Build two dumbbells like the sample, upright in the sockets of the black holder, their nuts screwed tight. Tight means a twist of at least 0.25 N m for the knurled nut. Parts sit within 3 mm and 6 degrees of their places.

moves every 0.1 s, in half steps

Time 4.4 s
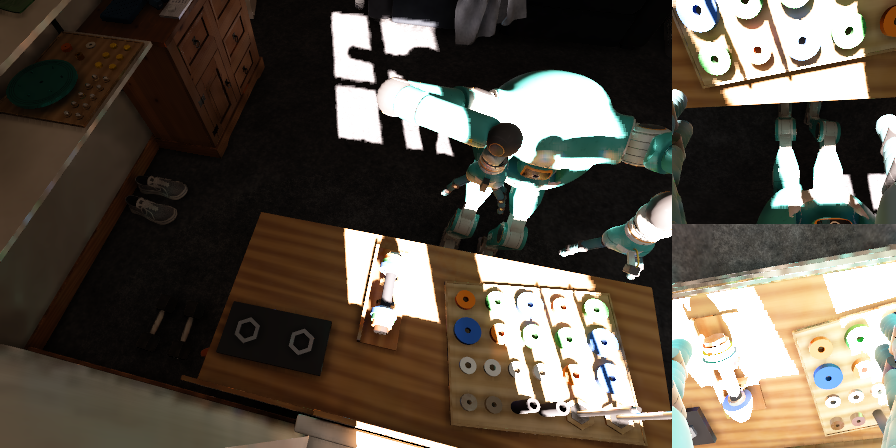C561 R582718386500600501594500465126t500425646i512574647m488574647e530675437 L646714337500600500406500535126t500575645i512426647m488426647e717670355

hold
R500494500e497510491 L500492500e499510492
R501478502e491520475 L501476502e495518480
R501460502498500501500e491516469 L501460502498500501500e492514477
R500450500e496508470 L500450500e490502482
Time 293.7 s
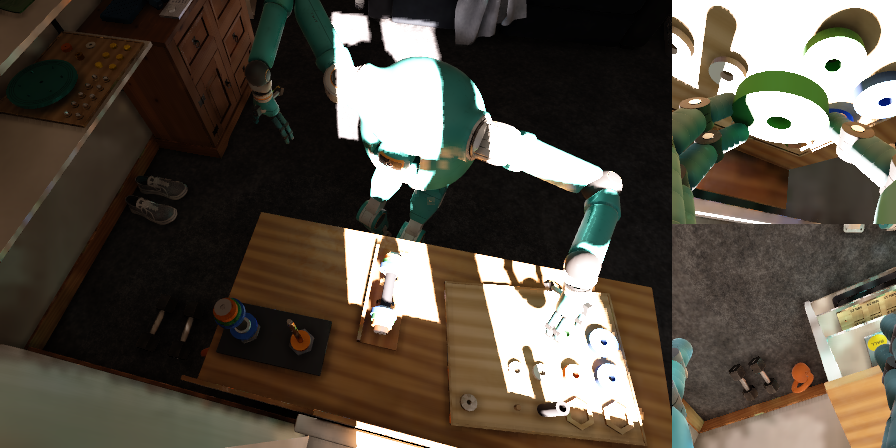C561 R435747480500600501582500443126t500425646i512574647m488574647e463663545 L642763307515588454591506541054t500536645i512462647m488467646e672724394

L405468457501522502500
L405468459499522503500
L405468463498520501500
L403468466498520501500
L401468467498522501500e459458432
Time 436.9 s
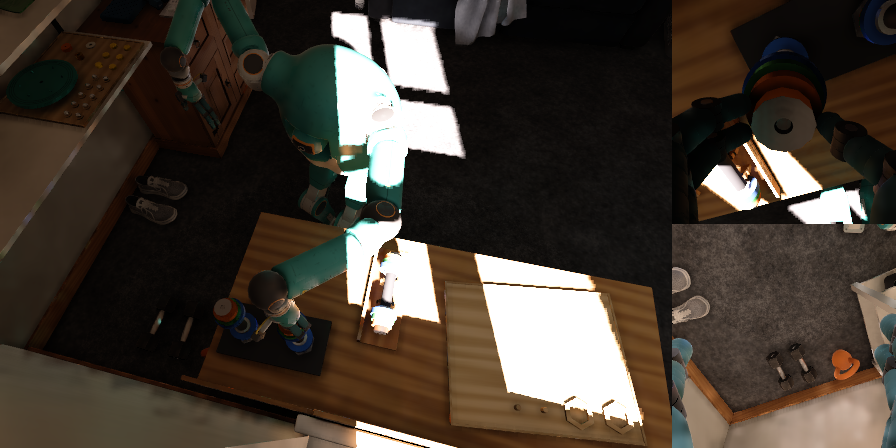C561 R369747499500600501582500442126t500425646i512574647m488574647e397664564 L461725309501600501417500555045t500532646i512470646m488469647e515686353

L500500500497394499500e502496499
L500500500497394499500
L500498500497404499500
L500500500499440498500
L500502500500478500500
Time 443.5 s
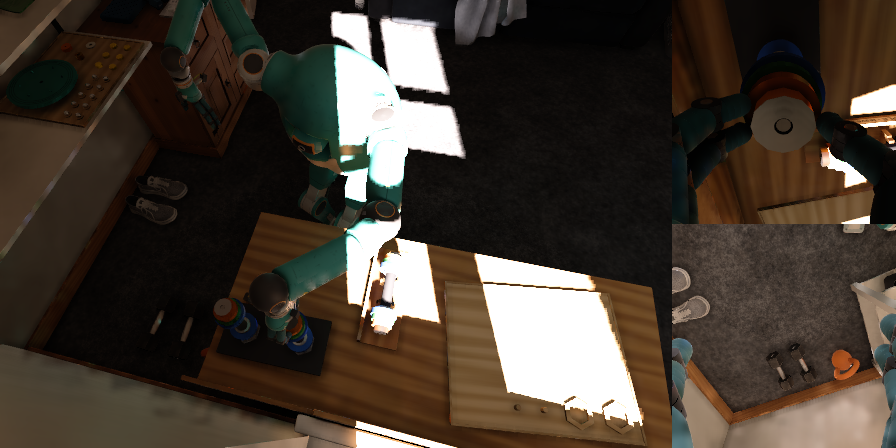C561 R369747499500600501582500442126t500425646i512574647m488574647e397664564 L461725309500600503529497596045t500532646i512470646m488469647e515686354

L500498500497394499500
L500500500499396498500
L500500500499396498500e502496499
L500502500499394496500
L500500500499394496500
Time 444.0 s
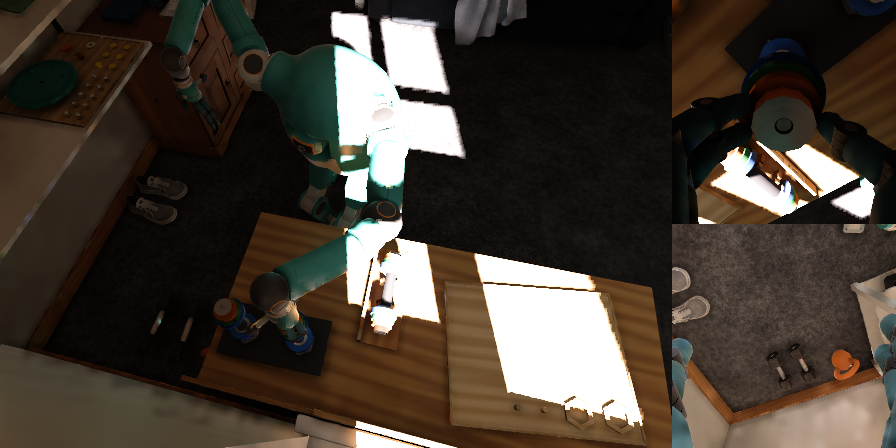C561 R369747499500600501582500442126t500425646i512574647m488574647e397664564 L461725309500600502436498577045t500532646i512470646m488469647e516686353

L500500500499396498500
L500500500499396498500e503496501
L500500500499394496500
L500498500497394497500
L500502500499402496500
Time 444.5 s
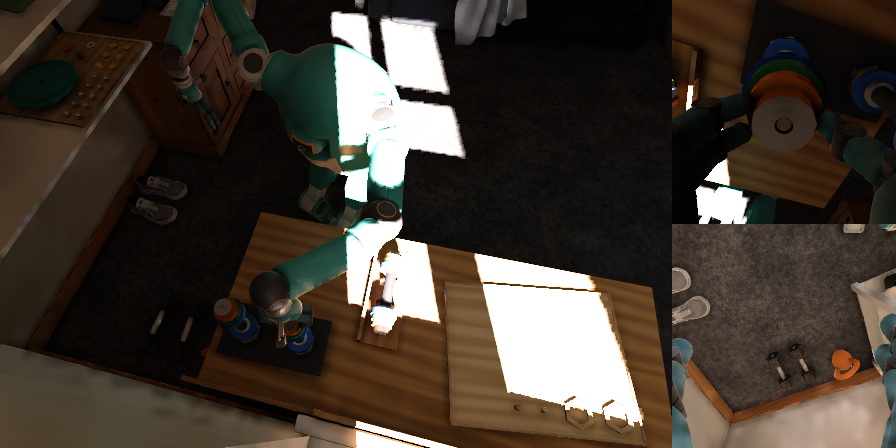C561 R369747500501600501582500442126t500425646i512574647m488574647e396663564 L461725309501600501401501489045t500532646i512470646m488469647e516686353

L500498500499440498500
L500500500500480500500
hold
L500500500500500500500
hold
Lt500495500i500504500m500504500
L500500500500504500500m500505500
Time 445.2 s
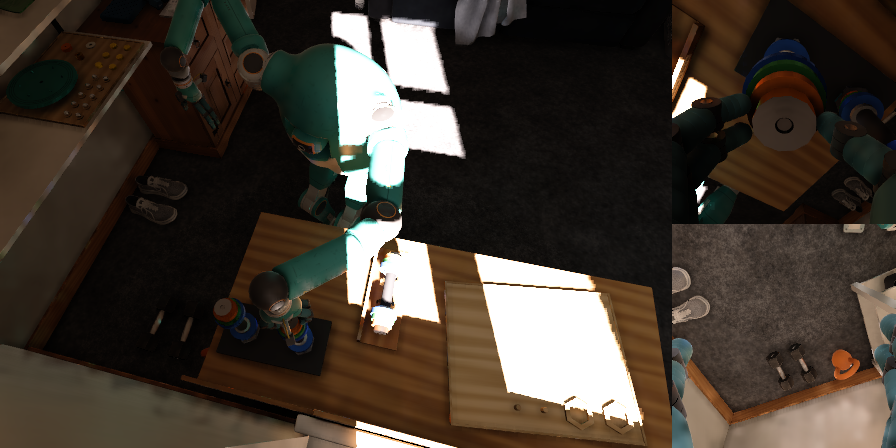C561 R369747499500600501582500442126t500425646i512574647m488574647e397663564 L461725309501600502404501471043t500531646i512470646m488470647e516687353

L499500498500508500500i500505500m500505500
L499500498500518500500t500497499i500501500m500502499
L500500500500532500500t500489497i500506499m500507498
L500502500501560502500t500482494i500512497m500513496e504494501
L500500500501586502500t500482493m500513496
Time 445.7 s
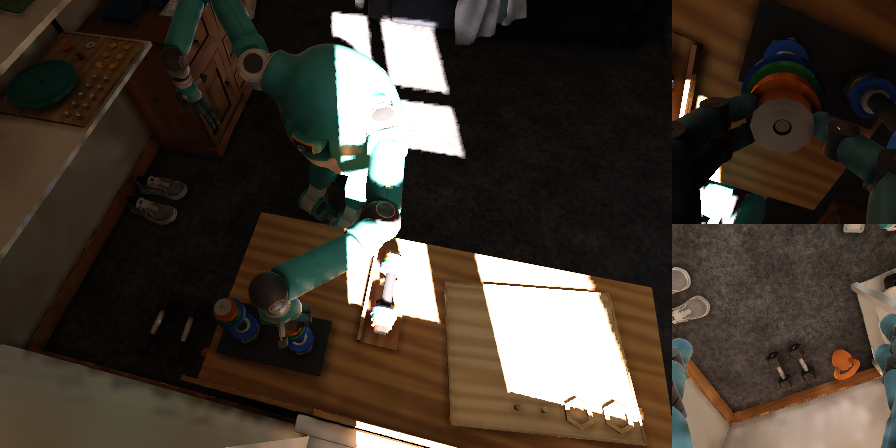C561 R369747499500600501582500442126t500425646i512574647m488574647e397663564 L461725308501600501400501499034t500526645i512475646m488474646e516686354

L503500501501596502500t500483495i500511497m500514497
L503500501501598502500t500489497i500506498m500510498
L502500499503600501500t500490497m500509498
L502500499503600501500t500489497i500506499
L502500499501600502500t500488497
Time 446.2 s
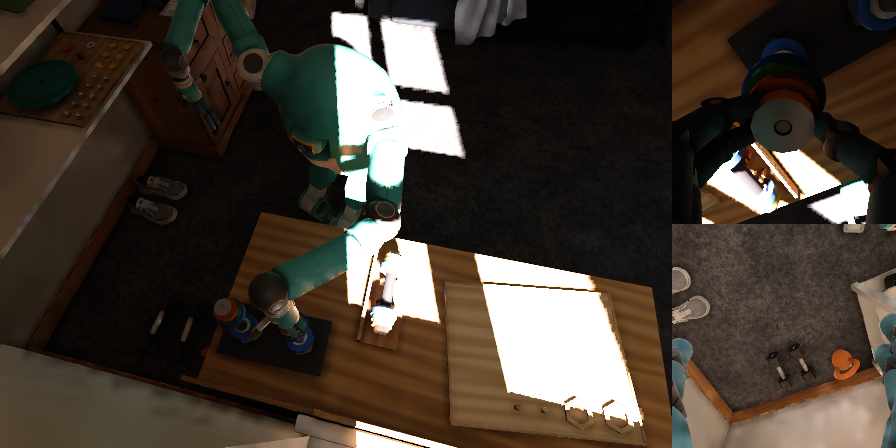C561 R369747499500600501582500442126t500425646i512574647m488574647e397664564 L461725309501600502439499580034t500526645i512476646m488474646e515687353

L502500499501600502500e504496501
L502500499503600501500
L502500499503600503500t500490497i500505499m500508499
L500500500501600504500i500504499m500507499
L502500499501600502500t500492498i500503499m500506499
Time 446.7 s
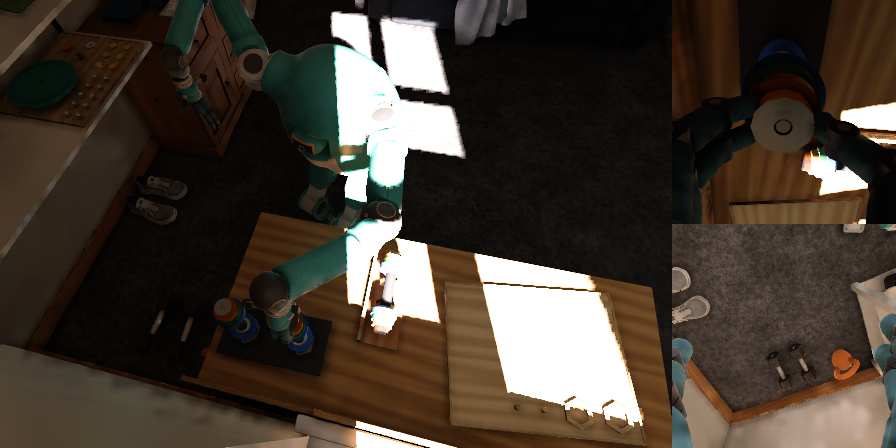C561 R369747499500600501582500442126t500425646i512574647m488574647e397664564 L461725309500600501529499596034t500526646i512476646m488474646e516687353

L502500499503600501500e498496501
L499500498503592501500t500493498m500505499
L499500498501558502500i500503500
hold
Lt500492498
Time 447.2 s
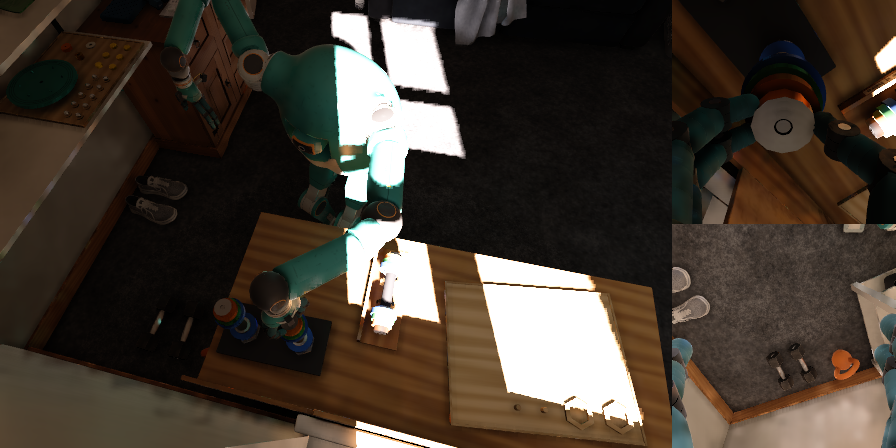C561 R369747499500600501582500442126t500425646i512574647m488574647e397664564 L461725309500600501580499560035t500527646i512475646m488474646e516687353

Li500503499
L500500500500504500500t500491498i500504499m500506499
L502500499500522500500t500484495i500509497m500511497
L501500497500540500500t500477491i500514495m500516495
L499500498502548499500t500478492i500514496
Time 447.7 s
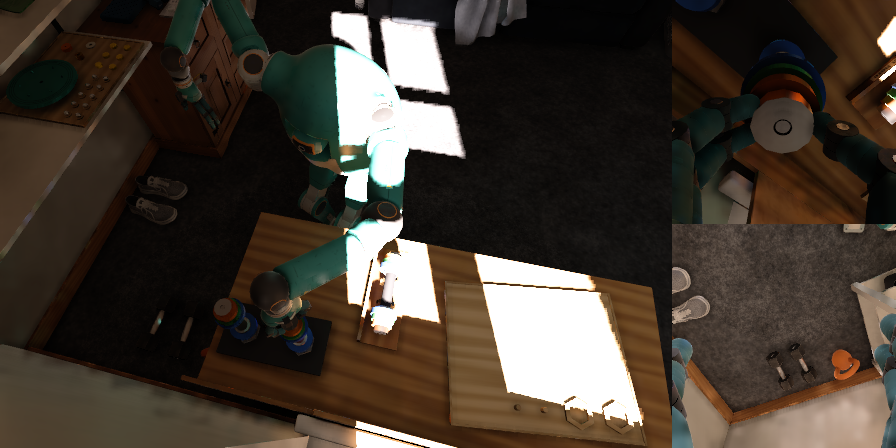C561 R369747499500600501582500442126t500425646i512574647m488574647e397664564 L461725308500600501591499542033t500525645i512476646m488475646e516687353

L498500501502550499500m500517495
L500500500500550500500
L502500499501550502500
L500500500501552502500e503496501
L499500498500552500500
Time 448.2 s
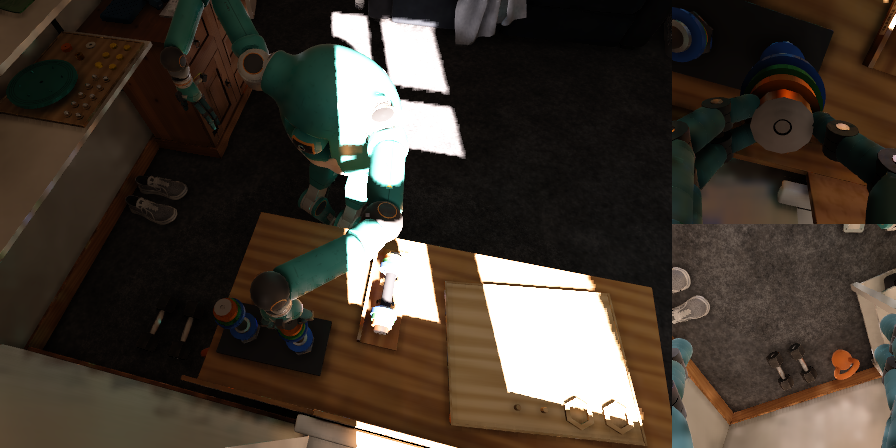C561 R369747499500600500582500442126t500425646i512574647m488574647e397664564 L461725309500600501600500496033t500525645i512476646m488475646e516687353

L499500498500550500500
L500500500500550500500t500480493i500513496m500516496
L500500500500550500500
L499500498500552500500
L497500499501552502500
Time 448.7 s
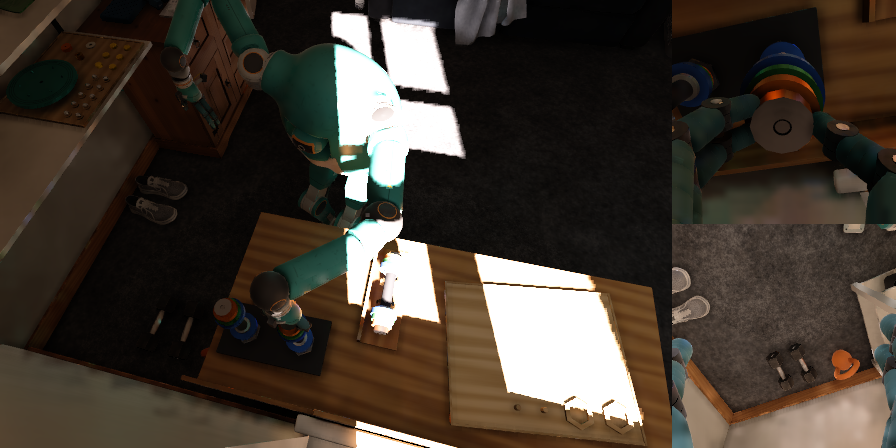C561 R369747499500600501582500442126t500425646i512574647m488574647e396663564 L461725309500600501589500454033t500525645i512476646m488475646e516687353

L498500501501550502500m500515496
L498500501500550500500t500481493i500512496
L498500501500550500500e500496500
L498500501500538500500
L500500500500496500500
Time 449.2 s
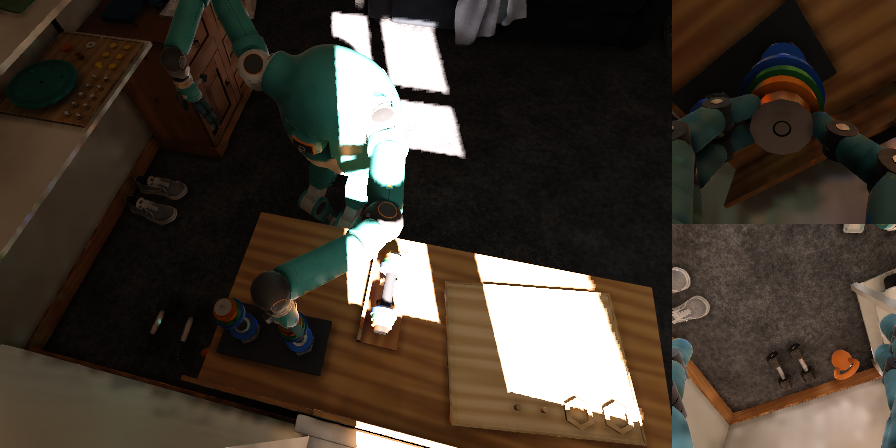C561 R369747499500600501582500442126t500425646i512574647m488574647e397664564 L461725309500600501563500422032t500525645i512477646m488475646e517687353

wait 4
Lt500484495i500510498m500514497
Lt500493498i500504499m500506499
Lt500501500i500499500m500499500
Lt500502500i500498500m500498500
Lt500503500i500497500m500497500
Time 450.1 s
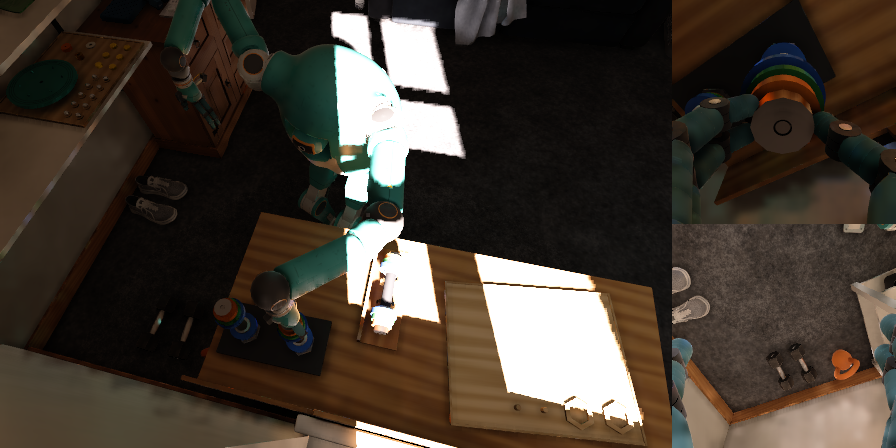C561 R369747499500600501582500442126t500425646i512574647m488574647e397664564 L461725309500600501568501426037t500528645i512475646m488472647e517687353

Lt500503500i500496500m500496500
Lt500503500
Lm500498500
Li500498500
Lt500501500
Li500498500
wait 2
Lt500495500i500504501m500505500
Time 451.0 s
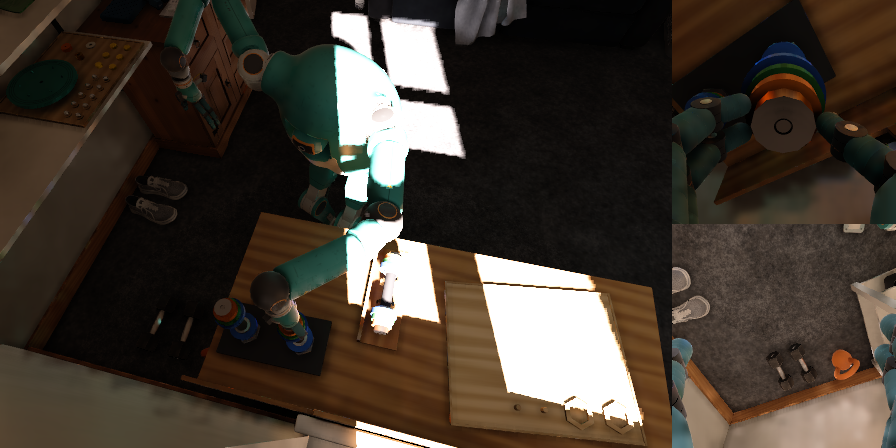C561 R369747499500600501582500442126t500425646i512574647m488574647e397664564 L461725309500600501568501426045t500531645i512470646m488469647e516687353

hold
L498500501t500495500i500504500m500505500
Lt500499500m500501500
Lt500494499i500504499m500505499
Lt500484495i500511497m500513497
Lt500473489i500519494m500521493
